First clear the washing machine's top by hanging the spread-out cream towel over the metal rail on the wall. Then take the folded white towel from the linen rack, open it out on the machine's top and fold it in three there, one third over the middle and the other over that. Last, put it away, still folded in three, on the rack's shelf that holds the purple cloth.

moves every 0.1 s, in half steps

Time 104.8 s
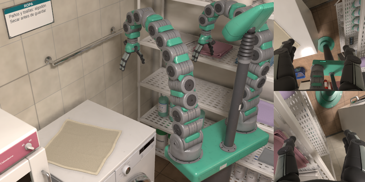C532 R601728707500600500416500445126t500425646i512574647m488574647e637644658 L492728679500600500584500555126t500575645i512426647m488426647e526651627

Lt500499500i500501500m500501500
R472508485499504502500t500506500i500494500m500494500 L489510478500504500500t500494500i500506500m500506500
R430524460496512503500t500512500i500489500m500489500 L468526445500512500500t500488500i500512500m500512500
R404536446494516503500t500511500i500489500m500489500 L456534422500516500500t500488500i500511500m500511500
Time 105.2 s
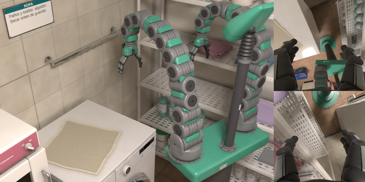C532 R591731702499600498413498450114t500434646i512565647m488565647e633645656 L487731672500600500587500550114t500566646i512435647m488435647e525651623

R398540441491516504500t500509499i500490499m500490499 L453538414500516500500t500490500i500511500m500511500
R398540441491516504500t500507500i500489500m500489500 L454538416500518500500t500493500i500511500m500511500
R396540440493518505500t500506500i500489500m500489500 L454540416499518502500t500495500i500511500m500511500
R396540440493518505500t500506500i500488500m500488500 L452538415499518502500t500495500i500511500m500511500
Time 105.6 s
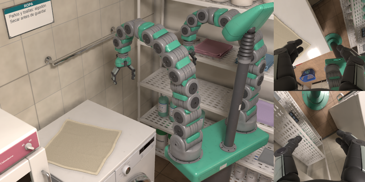C532 R569739689496600493408494462092t500443646i512552647m488552647e617649654 L477740653500600500592500538091t500557646i512448647m488448647e518652609

R396540440491516504500t500506500i500489500m500489500 L452538415499516502500t500494500i500511500m500511500
R398540441491516504500t500507500i500489500m500489500e426526485 L455538415500516500500t500493500i500511500m500511500
R398542441491518504500t500508500i500488500m500488500 L454538416500518500500t500492500i500511500m500511500
R396540440491518504500t500509500i500488500m500488500 L454538416499518502500t500491500i500512500m500512500
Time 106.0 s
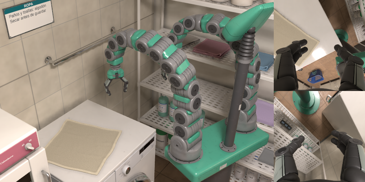C532 R547748676493599488404490474070t500451646i512538647m488538647e601654650 L467748635500600501597500526070t500549646i512461647m488461647e511655595

R394538439490516506500t500509500i500495500m500495500 L452538415499516502500t500491500i500505500m500505500
R395538441491516504500t500509500i500495500m500495500 L452538415499516502500t500491500i500505500m500505500
R395538441491518504500t500509500 L454538416499518502500t500491500i500503500m500503500e463526434
R396540440491518504500t500500499i500498500m500498500 L454538416500518500500t500498500i500501500m500501500
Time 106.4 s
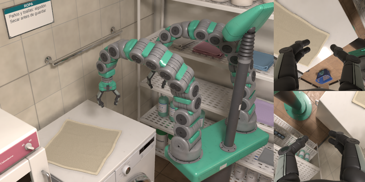C532 R524756664490598483402488487054t500462646i512532647m488532647e585661648 L457757617499600501599501513053t500538646i512467647m488467647e503660582

R396542440491516504500t500507499i500492499m500492499 L454538416498516499500t500493499i500507499m500507499
R395538441489516503500t500503500i500499500m500499500 L455538415497516501500t500497500i500502500m500502500
R395540441489518503500t500505500 L454538416499518502500t500498500i500501500m500501500
R395540441491518504500t500504500i500499500m500499500 L454538416499518502500t500497500
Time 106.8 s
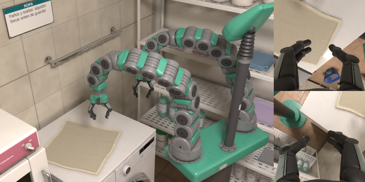C532 R502764651487597477401486500048t500466645i512530647m488530647e568671647 L447765599499600501600501500048t500535646i512470647m488470647e496666568

R395540442489516503500t500502500i500501500m500501500 L454540416499516502500i500499500m500499500
R397540442489516503500 L455540415497516501500
R397540442490516502500 L454538416498518499500t500499500
R395540442490518502500 L454538416499518502500
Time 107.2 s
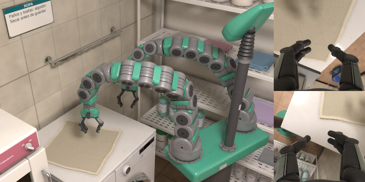C532 R480773638485595473402488512046t500467645i512530647m488530647e552684647 L437773581500600501599500487046t500532646i512469647m488469647e489674557

R395540442489518503500 L454538416499516502500
R399538443489516503500 L455536419499516502500
R407534450489514503500 L460534426499516502500
R415530455490514502500 L463530433499514502500
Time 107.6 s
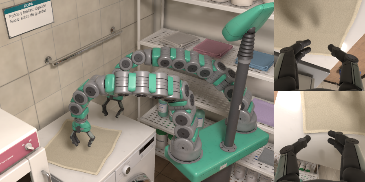C532 R459780626481593468404489524046t500467645i512531647m488531647e536700648 L428781564499600501597501475046t500532646i512469647m488469647e483682547

R422530458490512502500 L465528438499512502500
R425530458492512502500e442576494 L466526441499512502500
R435526465493510501500e450562482 L472524451497510501500
R464516483 L486514472
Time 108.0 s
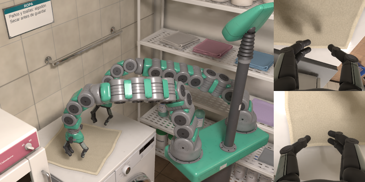C532 R445786617479591464405491531046t500467645i512531647m488531647e523716647 L422787552499600501595501468046t500532646i512469647m488469647e479688542

R488506498499502502500 L496502491499502502500
hold
R502500501 L499498502
hold
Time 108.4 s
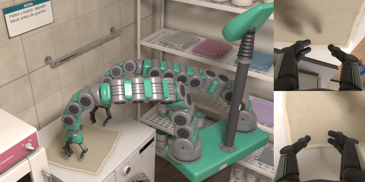C532 R444786617478591464406490532046t500467645i512531647m488531647e522718646 L422786552498600500595502467046t500532646i512469647m488469647e479688542

L500500500
L499500502
hold
hold
hold
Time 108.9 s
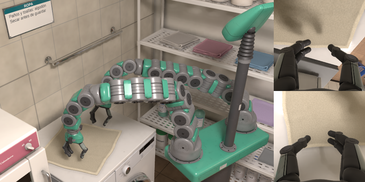C532 R444786618478591464406490532046t500467645i512531647m488531647e522717646 L421787552498600500595502468046t500532646i512469647m488469647e478688542

R501526498 L504526500
R501552498 L510552498
R499556497 L508556498
R499548497 L507548499
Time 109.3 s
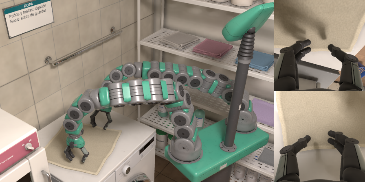C532 R444794617478591464406490532046t500467645i512531647m488531647e522721646 L423795552498600500595502468046t500532646i512469647m488469647e477693540

R501540498 L504540500
R500532500 L501532498500500500500
R500518500 L500518500
hold
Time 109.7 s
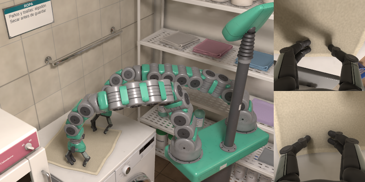C532 R444800617478591464406490532046t500468645i512531647m488531647e521723646 L423801552499600500595501467045t500532645i512469647m488469646e475696540

hold
Lm500499500
Rt500502501i500497500m500497500 Lt500497500i500502500m500502500
Rt500504501i500495500m500495500 L501504498t500495500i500505500m500505500
R498504499i500495500
R498504499t500505500i500495500m500495500 L500502500t500495500i500505500
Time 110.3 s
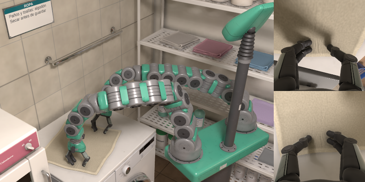C532 R445800617479591464406490532039t500471646i512526647m488528647e521723646 L423801552499600500595501467039t500529645i512473646m488473646e476696540

Rt500506500i500495500m500495500 Lt500495500i500505500m500504500
R499504502i500495500m500495500 Lt500495500i500505500m500504500
Rt500505500i500495500m500495500 Lt500495500i500505500m500504500
Rt500505500i500495500m500495500 Lt500495500i500505500m500504500
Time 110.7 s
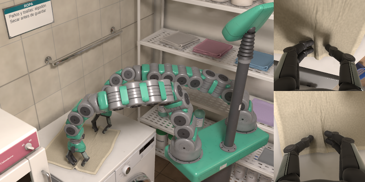C532 R444800617478591464406490532029t500477646i512520647m488524647e521723646 L423801552498600500595502467029t500523645i512478646m488477646e476696540

Rt500505500i500495500m500495500 Lt500495500i500505500m500504500
Rt500505500i500495500m500494500 Lt500495500i500505500m500504500
Rt500505500i500495500 Lt500495500i500505500m500504500
Rt500505500i500495500m500494500 Lt500495500i500505500m500504500
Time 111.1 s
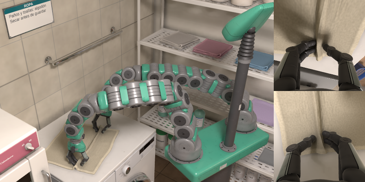C532 R444800617478591464406490532018t500482646i512515647m488520647e522723646 L423801552498600500595502467018t500517645i512483647m488482646e476696540

Rt500505500i500495500m500494500 Lt500496500i500505500m500504500
Rt500505500i500495500m500494500 Lt500496500i500505500
R501504498t500505500i500495500m500494500 Lt500496500i500505500m500504500
Rt500505500i500495500m500494500 Lt500496500i500505500
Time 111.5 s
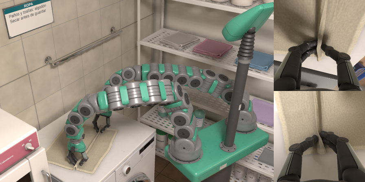C532 R444800617478591465406489532007t500488646i512509647m488515647e522723646 L423801552498600500595502467008t500512645i512488647m488486646e476696540

Rt500505500i500494500m500494500 Lt500496500i500505500m500503501
Rt500506500i500494500m500499500 Lt500496500i500505500m500503501
Rt500507499i500493499 Lt500496500i500505500m500504500
Rt500504498i500496498m500498499 Lt500495500i500506500m500505500
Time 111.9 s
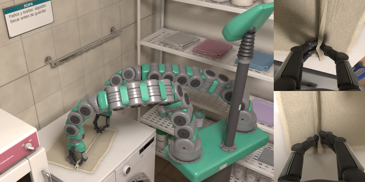C532 R444800617478591465406489532004t500490647i512508648m488514647e522723646 L423800552498600500595502468003t500510646i512491647m488489647e476696540

Rt500513494i500489495m500490497 Lt500495500i500506500m500505500
Rt500521489i500482491m500483494 Lt500499499i500502499m500505500
Rt500527484i500477488m500479491 Lm500506500
Lm500507499
Rt500525485 Lm500507499
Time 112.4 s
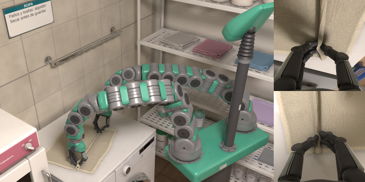C532 R444800617478591464406489532000t500492646i512507648m488509646e522723646 L423800552498600500595502467002t500511646i512491647m488493648e476695540

R500502500 Lt500490496i500508497m500508496
R501478503 L503480504t500481491i500515494m500514493e509494500
R501446507m500483492 L505448512t500474485i500520490m500519489
R497422510 L505424516
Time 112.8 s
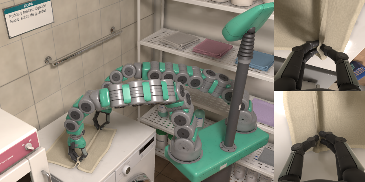C532 R444792618478591464406489532000t500492646i512507648m488509645e522720646 L424793554498600500595502467000t500509645i512494646m488494647e478693540

R500420509 L505420516
R501444507 L503442511t500476486
R500474504 L502476505
hold
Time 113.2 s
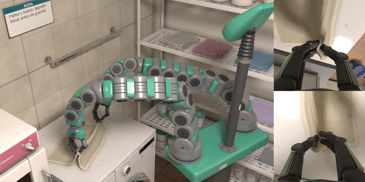C532 R444783619478591465406490532000t500492646i512507648m488509645e523716648 L424783555498600500595502468000t500509645i512494646m488494647e481686542

hold
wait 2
R499500497
R497502496 L501502498
hold
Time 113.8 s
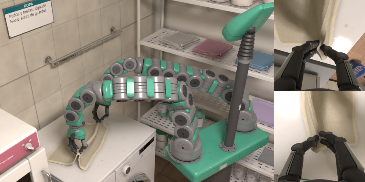C532 R444783619478591464406490532000t500492646i512507648m488509645e522717647 L424784555498600500595502467000t500509645i512494646m488494647e481686542

hold
hold
hold
R509474521511508506500 L506474523505504507500
R518448543520514509500 L511448547510508515500
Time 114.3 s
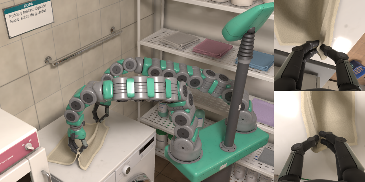C532 R444782620476591467407488534000t500492646i512507648m488509645e524713646 L425782557497600502594504466000t500509645i512494646m488494647e483685542

R524432553526516511500 L513436557513510518500
R525430559529518513500 L512430563514512521500
R528426563531520514500 L512426570515512522500
R527418569533520518500 L517418577516512525500
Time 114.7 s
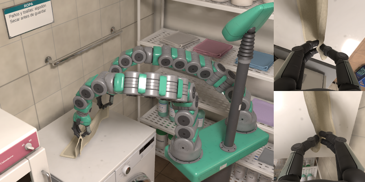C532 R450766633464593490414471541000t500492646i512507648m488509646e538693640 L427767571482598511589521460000t500509645i512494646m488494647e495677541

R529416572534522521500 L517416582516514525500
R531412573533522522500 L516410584517514527500
R528412574534522525500 L518412585516514529500
R530414575534522525500 L518410585516514529500e557478499
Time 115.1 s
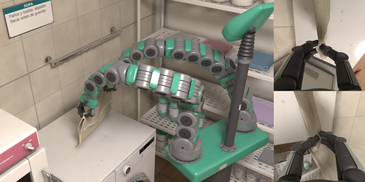C532 R456748650450584519428447544000t500492646i512507648m488509646e553679631 L431748589465591524579542455000t500509645i512493646m488494647e508670541

R530412575533522527500 L515410585516512529500e551480502
R529416577531518528500 L515412585516510529500
R528414574530512529500 L514412585516508529500
R526418578526508532500 L512414584519506528500
